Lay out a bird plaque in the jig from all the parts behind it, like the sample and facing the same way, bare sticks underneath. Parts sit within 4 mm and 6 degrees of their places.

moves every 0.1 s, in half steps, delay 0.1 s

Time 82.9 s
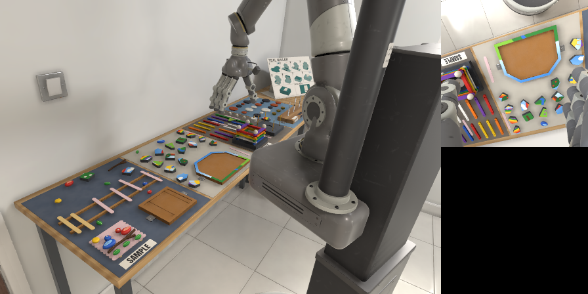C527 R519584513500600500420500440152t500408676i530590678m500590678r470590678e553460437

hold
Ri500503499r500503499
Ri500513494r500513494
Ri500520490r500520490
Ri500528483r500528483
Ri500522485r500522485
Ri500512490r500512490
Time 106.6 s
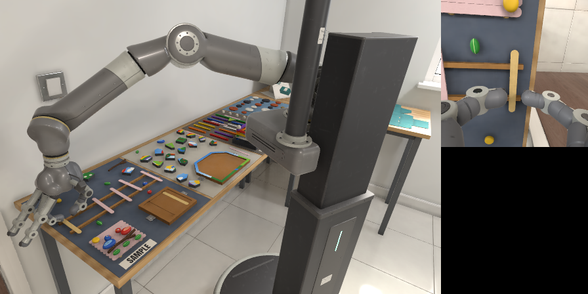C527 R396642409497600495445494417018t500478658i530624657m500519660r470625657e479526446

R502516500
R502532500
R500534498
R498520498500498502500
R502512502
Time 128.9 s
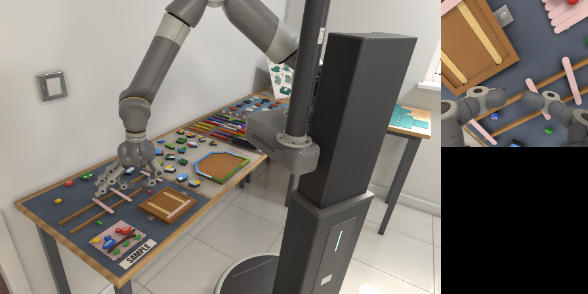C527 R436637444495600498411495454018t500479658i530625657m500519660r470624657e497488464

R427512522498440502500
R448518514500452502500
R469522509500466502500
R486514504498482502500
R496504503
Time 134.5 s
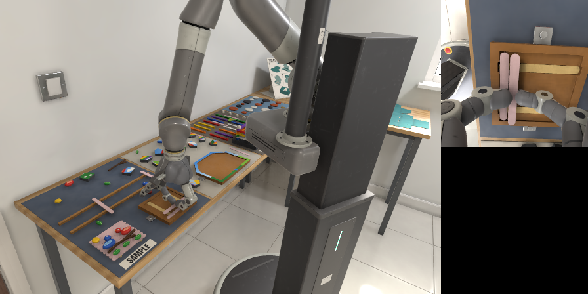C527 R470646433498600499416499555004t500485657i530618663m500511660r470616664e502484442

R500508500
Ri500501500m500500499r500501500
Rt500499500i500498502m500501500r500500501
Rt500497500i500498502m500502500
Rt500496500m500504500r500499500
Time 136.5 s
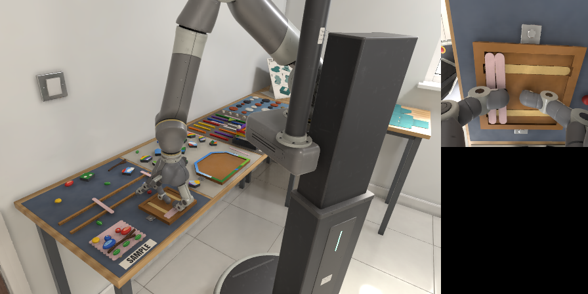C527 R467648435497600502417496555013t500481657i530623659m500517660r470621660e501486440

R506500497r500503497
R504496497
R502492500
R500486500r500503497
R500482500
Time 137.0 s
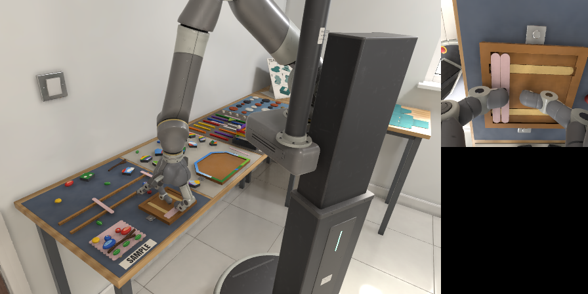C527 R468648435497600502417496555013t500480658i530622659m500517660r470620662e502485440

Rt500500499r500503497
R500496502r500506494
hold
R500500500
R500498498500498500500
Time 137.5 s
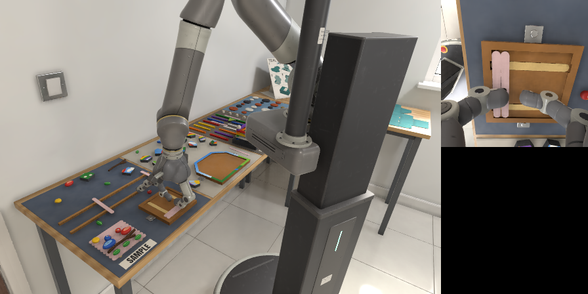C527 R468645435497600502417496555013t500480658i530622659m500517660r470618663e504483440

R494484499500488502500
R484468501500474502500t500498500m500503500
R460464500500458500500
R433470497502446500500
R413482498502438500500
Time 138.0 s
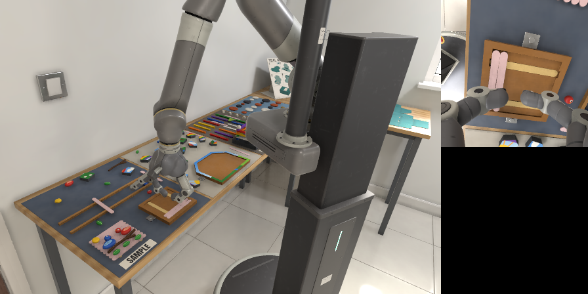C527 R464639434495600501407495538016t500479658i530622659m500519660r470619662e506480444

R402492497500434500500
R400496498498432500500
R400500498498430502500
R400500498498430502500
R402502497498432502500
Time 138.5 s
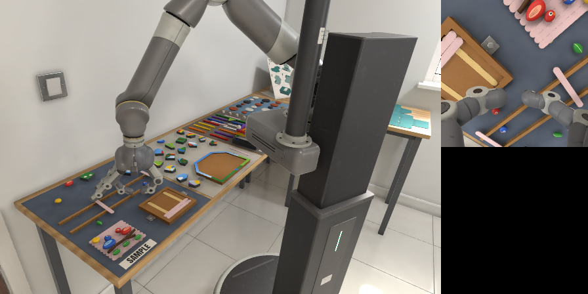C527 R437637434495600499404495474018t500478658i530622659m500520660r470619662e496489456

R407506499498436502500
R416514497500442502500
R439522498500452502500
R463526498498466502500
R484516501498482502500
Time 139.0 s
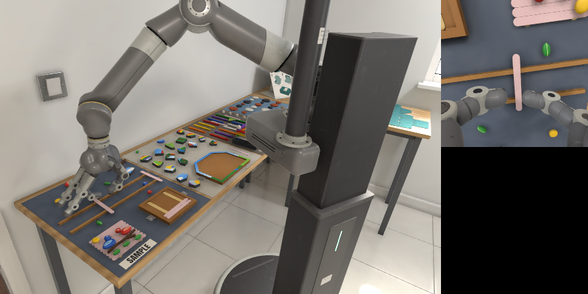C527 R414640433497600496434495425018t500478658i530622659m500520660r470619662e485506464

hold
hold
hold
R502518500500502502500
R502532498
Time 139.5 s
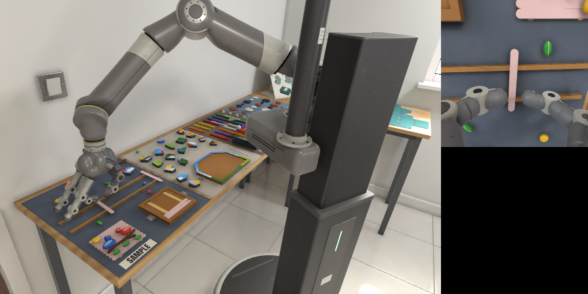C527 R412642433497600495440494420018t500478658i530622659m500520660r470619662e484509465

R502532498r500503497
R500520500
R500512502r500506495
R500508500
R500504500
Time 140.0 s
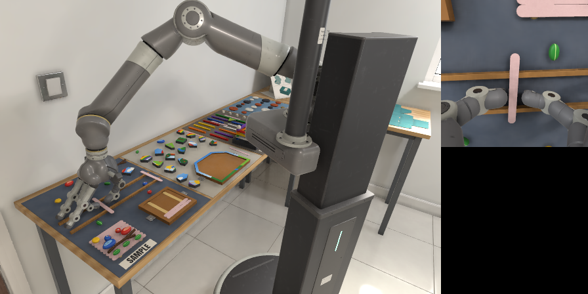C527 R412649432496600495439494421018t500478658i530622659m500520660r470618663e482513464

hold
Rt500504500i500502498m500496500
Rt500505500m500495500
hold
Rt500504500i500503497m500495500
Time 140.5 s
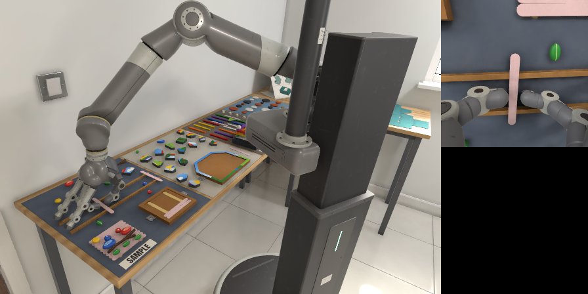C527 R412649432496600495440494421015t500480658i530622660m500518660r470624657e482514464

Rt500503500m500495500
Rt500503500m500495500
Rt500504500m500495500
Rt500499500m500499500
Rt500500499i500502498m500498498r500499501
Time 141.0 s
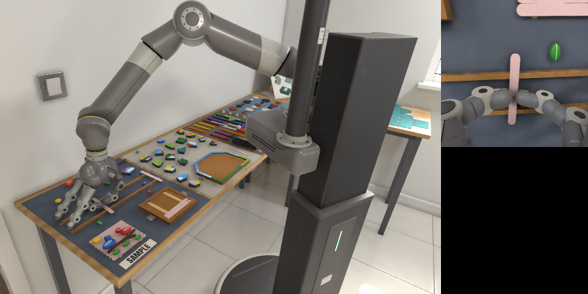C527 R412649432496600495440494421004t500485658i530621661m500512661r470624657e482513464

R500498500i500501499r500497502
R500492500i500500499r500496503
R500486500i500501499
R502484500i500501499r500495504
R502490500
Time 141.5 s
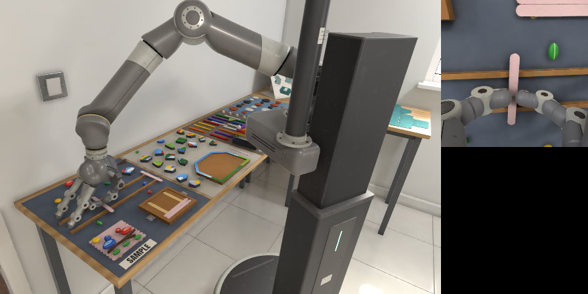C527 R412648432496600495440494421004t500484658i530617664m500511660r470620660e482512464

hold
hold
R510486500500512500500
R525476502502526500500
R547476503502540500500
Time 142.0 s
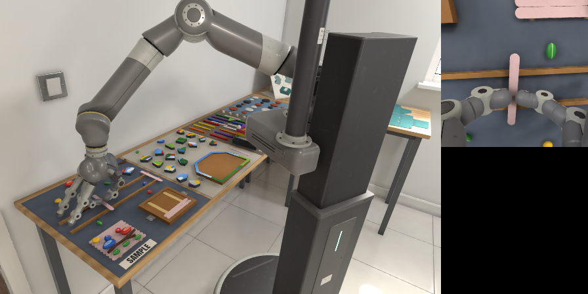C527 R412646432496600495438494421004t500484658i530616664m500511660r470616664e483510464

R571482501500552498500
R586490504499562496500
R594496505501568496500
R596498503501568496500
R596498503499568496500
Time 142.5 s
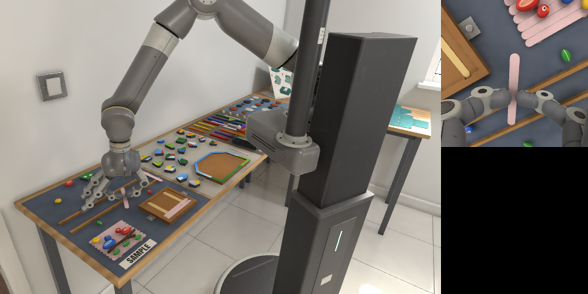C527 R432641433496600498406495465004t500484658i530616664m500511660r470616664e492494457

R596500505499570496500
R596502505499568496500
R592506503499564496500
R582512503499560496500
R559522503500548498500
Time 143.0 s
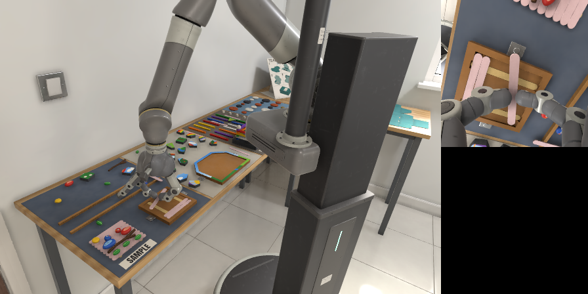C527 R459642435497600500405498530004t500484658i530616664m500511660r470616664e501484448

R535526503500534498500
R516516501500518498500
hold
R500500500
hold
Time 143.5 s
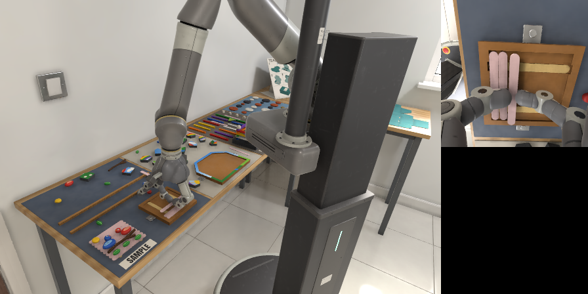C527 R468646435498600500417499555004t500484658i530616664m500511660r470616664e502484444

hold
R500504500m500499500
R500508498i500504497
R500510498i500504496r500501499
R500508500i500503497
